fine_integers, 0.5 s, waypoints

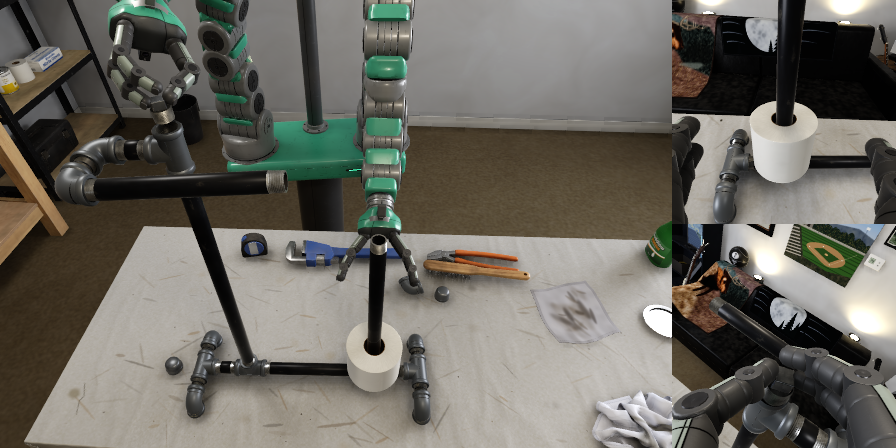R 768 -159 684, 91 23 -35, 36 -85 39, 5, tips 0 -13 145, 12 5 144, -12 14 147. L 696 126 222, 92 -13 -38, -14 -99 0, 126, tips 0 75 146, 12 -74 147, -12 -74 147. Camera 1261 41 925, -72 1 -70, 4 100 -4
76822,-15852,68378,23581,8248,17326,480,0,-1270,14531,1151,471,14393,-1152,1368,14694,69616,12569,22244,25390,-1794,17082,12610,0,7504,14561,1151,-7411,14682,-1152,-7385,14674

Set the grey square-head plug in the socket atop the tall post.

77621,-15625,67537,23509,8323,17416,0,0,-657,14292,1152,419,14379,-1151,196,14234,69617,12567,22240,25384,-1803,17074,12610,0,7494,14567,1151,-7354,14682,-1152,-7349,14677
